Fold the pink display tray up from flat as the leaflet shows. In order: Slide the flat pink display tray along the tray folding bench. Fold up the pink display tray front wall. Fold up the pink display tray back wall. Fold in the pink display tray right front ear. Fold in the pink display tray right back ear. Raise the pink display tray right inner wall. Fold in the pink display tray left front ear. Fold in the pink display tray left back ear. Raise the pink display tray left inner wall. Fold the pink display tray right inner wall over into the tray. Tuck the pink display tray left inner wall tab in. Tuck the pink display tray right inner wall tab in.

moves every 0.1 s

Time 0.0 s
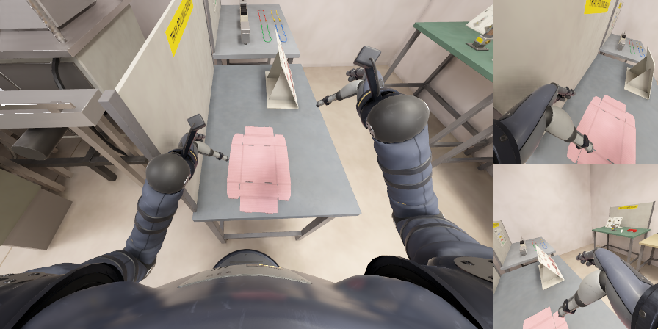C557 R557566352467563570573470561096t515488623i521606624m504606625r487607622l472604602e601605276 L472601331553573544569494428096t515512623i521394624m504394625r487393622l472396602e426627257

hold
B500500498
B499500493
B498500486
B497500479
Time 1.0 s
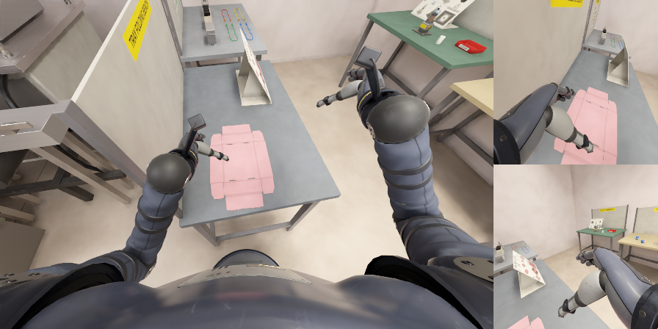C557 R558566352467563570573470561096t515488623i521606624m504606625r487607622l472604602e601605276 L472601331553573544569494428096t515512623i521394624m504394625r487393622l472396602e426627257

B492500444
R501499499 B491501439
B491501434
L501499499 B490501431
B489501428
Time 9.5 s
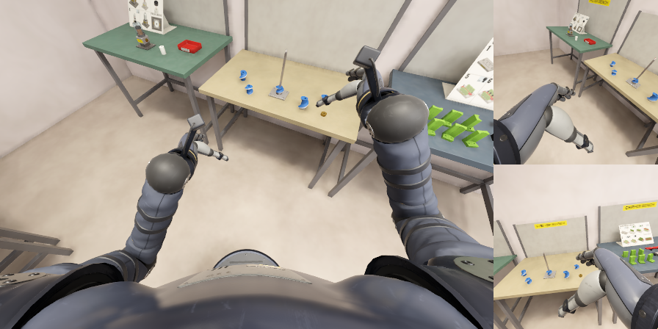C557 R557566352467563570573470561096t515488623i521606624m504606625r487607622l472604602e602605275 L472601331553573544569494428096t515512623i521394624m504394625r487393622l472396602e426627258

B511501534
R499500502 B511501537
B513501541
L499500500 B514501546
B515501550
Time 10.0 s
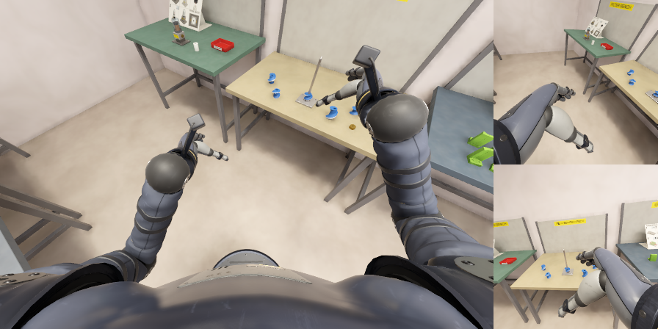C557 R557566352467563570573470561096t515488623i521606624m504606625r487607622l472604602e602605274 L472601331553573544569494428096t515512623i521394624m504394625r487393622l472396602e426627258

B517501553
L499500500 B518501556
B519501560
R499500500 B520502564
B520502567
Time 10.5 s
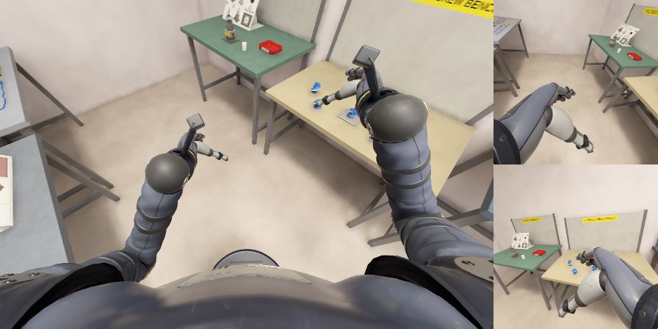C557 R557566352467563570573470561096t515488623i521606624m504606625r487607622l472604602e602605273 L472601331553573544569494428096t515512623i521394624m504394625r487393622l472396602e426627258

B521502568
B522502570
B523502573
B523502575
B524502577
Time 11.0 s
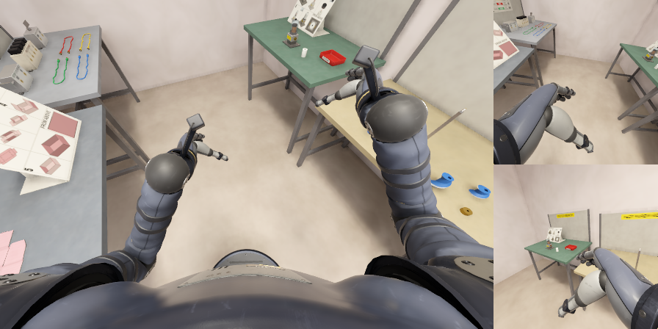C557 R557566352467564570573470561096t515488623i521606624m504606625r487607622l472604602e602605272 L472601331553573544569494428096t515512623i521394624m504394625r487393622l472396602e426627258

B525502579
B525502580
R499500500 B525502581
B525503583
B526503584
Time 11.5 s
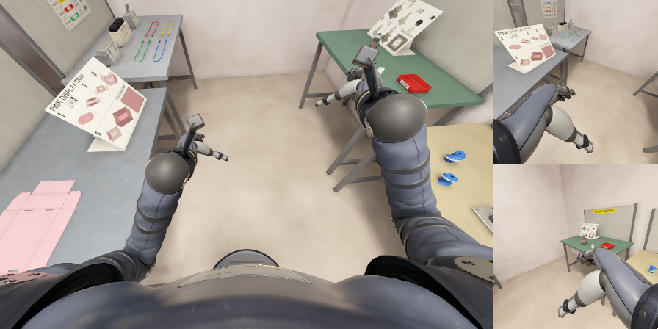C557 R557566352467563570573470561096t515488623i521606624m504606625r487607622l472604602e602605271 L472601331553573544569494428096t515512623i521394624m504394625r487393622l472396602e426627258

B526503582
B526503582
B525503583
B525503582
R499499499 B525503581
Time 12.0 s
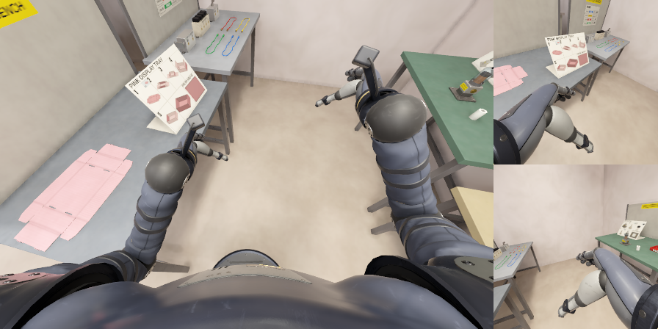C557 R557567352467564570573470561096t515488623i521606624m504606625r487607622l472604602e600605276 L472601331553573544569494428096t515512623i521394624m504394625r487393622l472396602e425627257

B525503579
B525503577
B524503576
B524503574
B523502571
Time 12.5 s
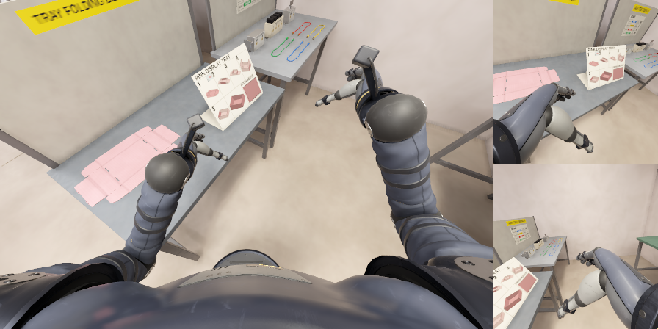C557 R557566352467564570573470561096t515488623i521606624m504606625r487607622l472604602e602605272 L472601331553573544569494428096t515512623i521394624m504394625r487393622l472396602e426627258

B522502568
B521502568
B521502566
B520502562
B519502559
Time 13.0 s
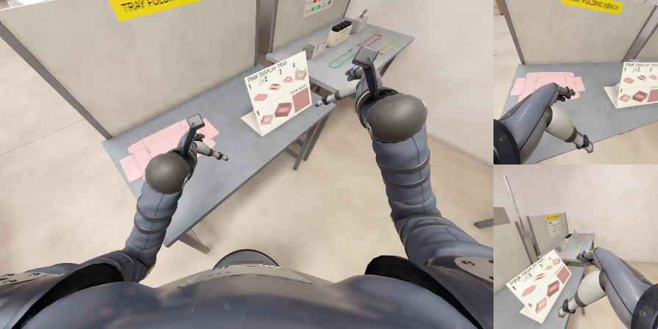C557 R557566352467564570573470561096t515488623i521606624m504606625r487607622l472604602e602605273 L472601331553573544569494428096t515512623i521394624m504394625r487393622l472396602e426627257

B518502557
B517502554
B516502550
B515502546
R501500499 B513502542
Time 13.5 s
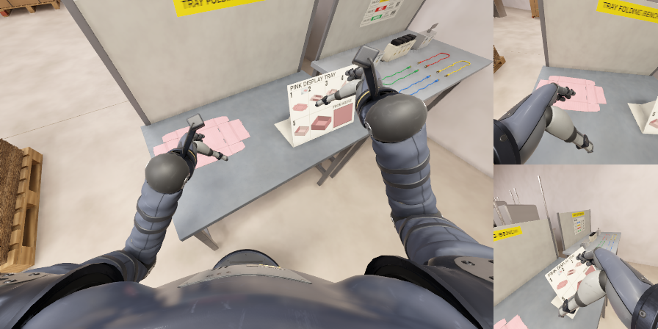C557 R557566352467564570573470561096t515488623i521606624m504606625r487607622l472604602e602605274 L472601331553573544569494428096t515512623i521394624m504394625r487393622l472396602e426627257

B512502539
B511502536
R500499499 B510501531
B509501527
B507501524
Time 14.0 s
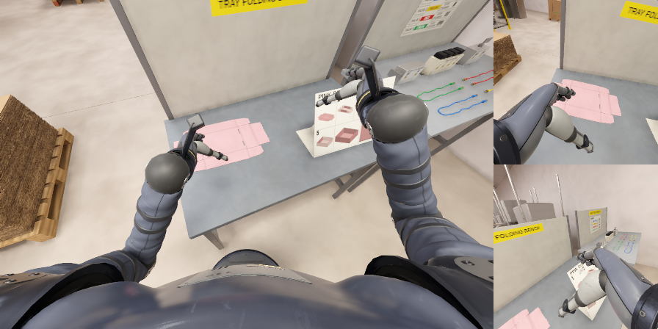C557 R557566352467564570573470561096t515488623i521606624m504606625r487607622l472604602e601605275 L472601331553573544569494428096t515512623i521394624m504394625r487393622l472396602e426627257

L501500499 B506501520
B504501516
R501500499 B503501512
B502501509
hold
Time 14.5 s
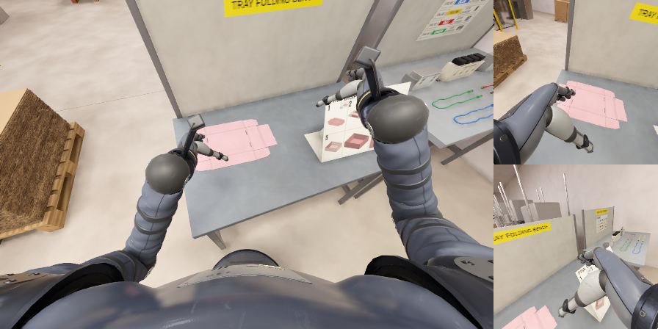C557 R557566352467564570573470561096t515488623i521606624m504606625r487607622l472604602e601605276 L472601331553573544569494428096t515512623i521394624m504394625r487393622l472396602e426627257

hold
hold
B500500500
Li499500500m500507500r500502500
Li497500500m500533494r500520501l501508504
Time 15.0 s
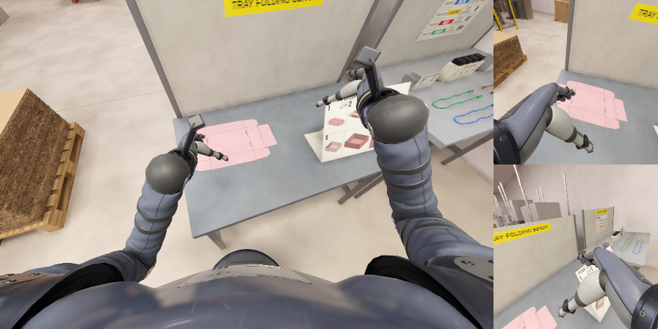C557 R557566352467563570573470561096t515488623i521606624m504606625r487607622l472604602e601605276 L472601331553573544569494428096t515512623i521394624m504399625r487395622l472396602e426627257

Li495500500m501555473r501551487l503537506
Li495500500m502550457r502562457l507561486
Lm502527461r502541448l506553460
Lr502515463l504526456
Lm500502493r501501487l500504474
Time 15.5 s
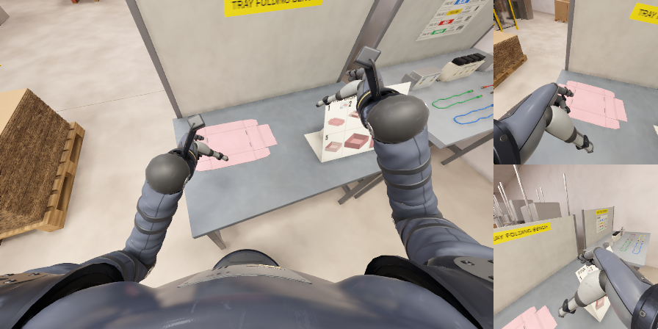C557 R557566352467563570573470561096t515488623i521606624m504606625r487607622l472604602e601605276 L472601331553573544569494428072t515512623i515395624m506456580r490460572l479462571e426627257

Lm500501495l500500492
Lm500500496r500499496l501500495
Ll501499496
Lr500500498l500499497
Ri498500500m500487500r500495501 Lr500500499
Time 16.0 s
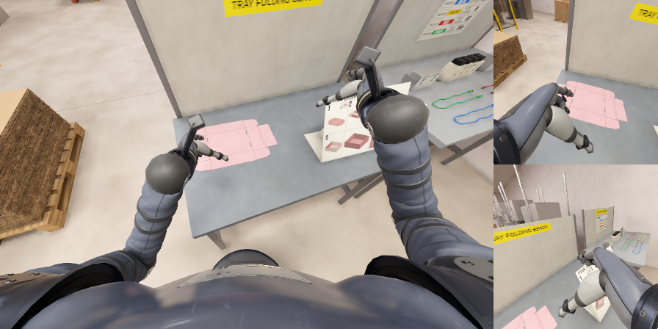C557 R557566352467563570573470561096t515488623i521606624m504606625r487607622l472604602e601605276 L472601331553573544569494428072t515512623i515395624m506456575r490460567l479461560e426627257

Ri496500500m500461491r500472499l501485506
Ri495500500m501444468r501440477l505454502
Rm502454454r502442452l507437477
Ri498500500m502478461r505467448l506454454
Rr502493468l504483460
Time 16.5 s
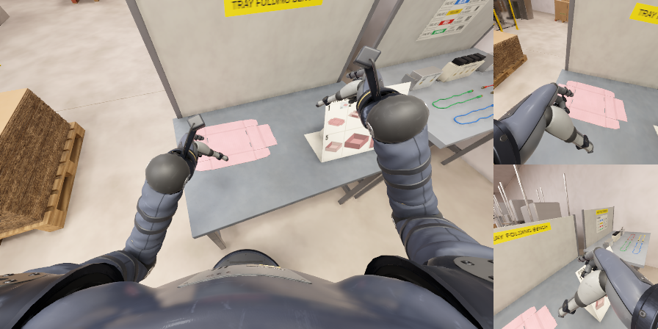C557 R557566352467564570573470561071t515488623i516605624m506544578r490540572l478538572e601605276 L472601331553573544569494428072t515512623i515395624m506456575r490460566l479461560e426627257

Rm500499493r500500489l501499481
Rm500500498r500500497l500501494
Rm500500499r500500499l501500496
hold
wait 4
R493510511500494496500t500502501i500498501 L492504516502506504500t500499500i500501500
